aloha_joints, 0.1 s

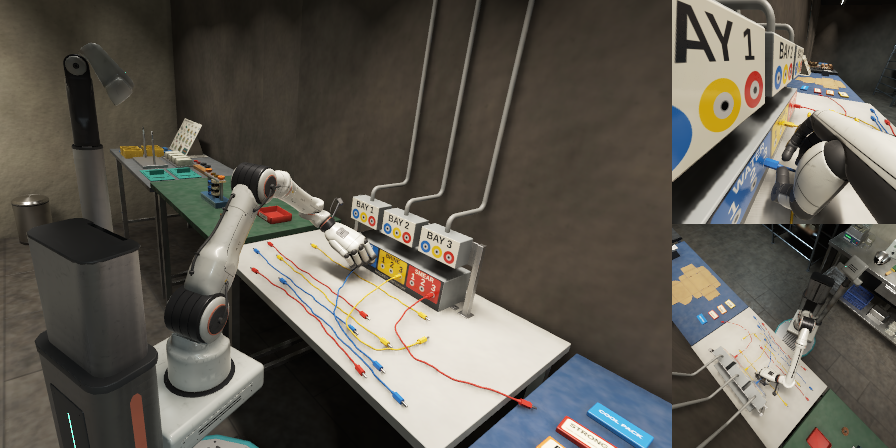R joints -9 34 86 -83 85 130, 748 -106 48, 45 -30 -84, -34 -93 15, 3, tips 24 49 155, 26 84 157, 9 62 100, -14 57 89, -31 56 83. Torso joints 372. Base. Camera -458 -654 686, 81 47 -35, 52 -85 9
[-0.164, 0.602, 1.495, -1.454, 1.489, 2.263, 0.02, 0.024, 0.049, 0.155, 0.026, 0.084, 0.157, 0.009, 0.062, 0.100, -0.014, 0.057, 0.089, -0.031, 0.056, 0.083, 0.372, 0.000, 0.000, 0.000]

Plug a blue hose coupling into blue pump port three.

[-0.178, 0.511, 1.593, -1.438, 1.400, 2.246, 0.05, 0.025, 0.047, 0.155, 0.025, 0.086, 0.157, 0.009, 0.062, 0.103, -0.014, 0.057, 0.091, -0.030, 0.056, 0.084, 0.372, 0.000, 0.000, 0.000]
